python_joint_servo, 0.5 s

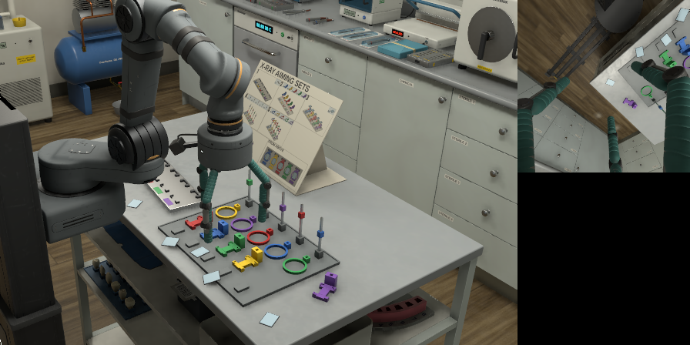R joints 43 38 3 112 -22 77 -104, 214 -380 261, 0 0 -100, 0 100 0, 128. Torso joints 818. Base. Camera -405 -1285 951, 54 70 -47, 80 -60 2
arm.servo_j([0.758, 0.668, 0.044, 1.952, -0.381, 1.351, -1.808])
arm.gripper.move(0.128)
torso.move(0.818)
base.move(0.000, 0.000, 0.000)

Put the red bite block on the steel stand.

arm.servo_j([0.758, 0.668, 0.043, 1.949, -0.383, 1.357, -1.810])
torso.move(0.773)
